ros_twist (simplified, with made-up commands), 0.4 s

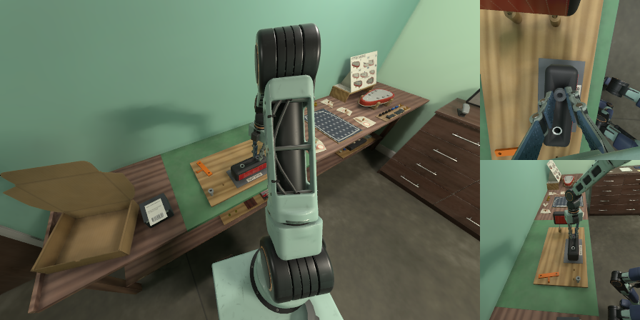R 520 -128 113, 0 0 -100, -83 -56 0, 23. Base. Camera -4 114 698, 65 -18 -74, -27 -96 0

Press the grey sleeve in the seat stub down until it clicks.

twist: {linear: {x: 0.000, y: 0.002, z: -0.001}, angular: {x: -0.02, y: 0.00, z: 0.00}}
gripper: {position: 0.040}
cmd_vel: {linear: {x: 0.000, y: 0.000}, angular: {z: 0.000}}
